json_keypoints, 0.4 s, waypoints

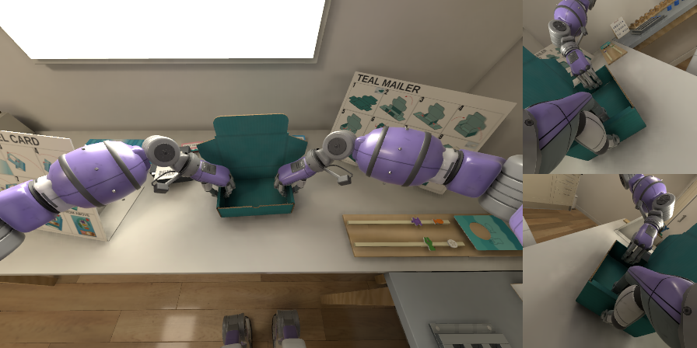R 431 -111 838, 0 0 -100, 3 100 0, 4, tips 16 36 124, 21 54 125, 4 56 123, -12 56 120. L 436 103 842, 0 0 -100, -4 100 0, 4, tips 18 -37 124, 20 -56 125, 4 -57 125, -12 -58 122. Base. Camera 150 -5 1329, 59 -4 -80, -7 -100 0
{"right": {"points": [432.0, -111.2, 958.0, 431.1, -122.8, 838.0, 431.8, -98.4, 838.1], "thumb": [15.6, 35.7, 123.9], "index": [21.1, 54.5, 124.6], "middle": [4.0, 55.7, 123.4], "ring": [-12.3, 56.1, 119.9]}, "left": {"points": [436.3, 102.6, 962.4, 435.9, 115.1, 842.4, 436.8, 90.7, 842.4], "thumb": [18.4, -37.4, 123.6], "index": [20.1, -56.4, 124.7], "middle": [4.2, -57.3, 125.0], "ring": [-12.0, -57.6, 122.0]}, "base": [0.0, 0.0, 0.000]}

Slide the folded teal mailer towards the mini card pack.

{"right": {"points": [432.2, -111.4, 950.8, 431.5, -120.8, 830.8, 432.1, -100.8, 830.8], "thumb": [18.0, 55.6, 116.1], "index": [20.0, 43.3, 120.2], "middle": [4.4, 51.8, 121.4], "ring": [-12.0, 52.7, 118.4]}, "left": {"points": [436.6, 102.7, 955.1, 435.9, 112.7, 835.1, 436.9, 92.8, 835.1], "thumb": [19.5, -59.9, 114.1], "index": [19.5, -45.6, 119.8], "middle": [4.7, -49.4, 121.6], "ring": [-11.3, -50.1, 119.5]}, "base": [-0.3, 0.1, 0.000]}
